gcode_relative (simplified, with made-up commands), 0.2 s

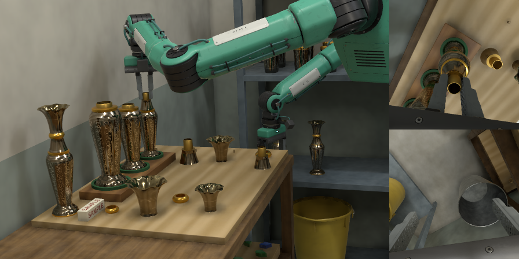R 561 -127 746, 0 0 -100, 0 100 0, 110. L 678 352 1057, 0 1 -100, -73 -69 -1, 19. Base. Camera -692 1599 1394, 67 -71 -24, -74 -67 -6

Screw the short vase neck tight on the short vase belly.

T2 G91 G1 X0.4 Y0.3 Z-2.5 A0.0 B0.0 C0.0 S0.0
